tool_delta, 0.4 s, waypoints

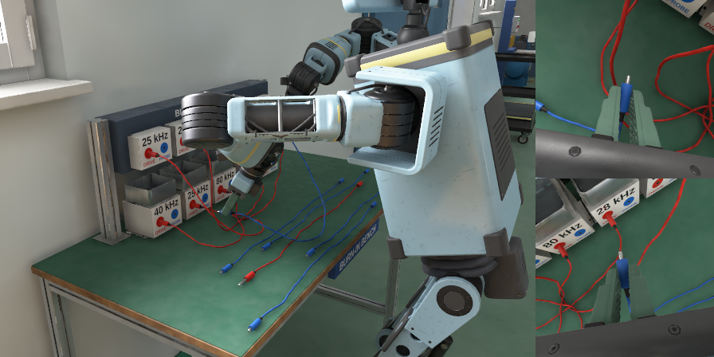R 41 390 1466, -30 87 40, 78 -1 63, 11. L -108 519 1161, -48 87 9, 20 1 98, 11. Base. Camera 624, 0 35 94, 100 0 0

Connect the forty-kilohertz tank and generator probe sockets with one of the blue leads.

R569420523521500465489 L560540592480500534489 B500500500
